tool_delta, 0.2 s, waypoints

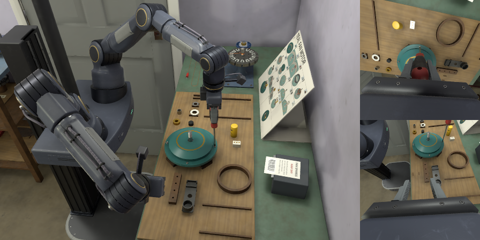R -129 746 594, 12 71 70, 99 0 -16, 50. L 68 758 876, 0 100 0, -7 0 -100, 33. Base. Camera 958, -4 66 75, 100 6 0

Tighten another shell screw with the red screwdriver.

R500500500500500500500 L500498505500500562467 B500500500
